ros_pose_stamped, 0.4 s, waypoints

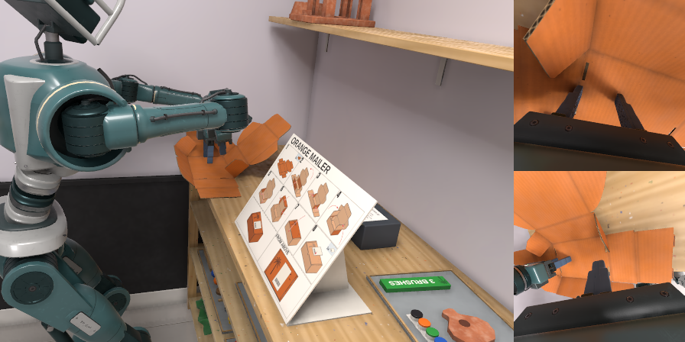R 530 105 936, 27 32 -91, -22 -90 -38, 0. L 578 309 835, 1 0 -100, -23 -97 0, 59. Base. Camera -115 -1083 1408, 51 77 -37, 85 -53 8
right_pose: {position: {x: 0.5302, y: 0.1053, z: 0.9360}, orientation: {x: -0.968, y: 0.133, z: -0.113, w: 0.181}}
right_gripper: {position: 0.0000}
left_pose: {position: {x: 0.5783, y: 0.3092, z: 0.8349}, orientation: {x: -0.993, y: 0.115, z: -0.003, w: 0.000}}
left_gripper: {position: 0.0594}
base: {forward: 0.0000, left: 0.0000, turn_left: 0.000}

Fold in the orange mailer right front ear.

right_pose: {position: {x: 0.4830, y: 0.0888, z: 0.9458}, orientation: {x: -0.971, y: 0.150, z: -0.025, w: 0.186}}
left_pose: {position: {x: 0.5764, y: 0.3134, z: 0.8200}, orientation: {x: -0.994, y: 0.113, z: 0.003, w: 0.002}}
left_gripper: {position: 0.0600}
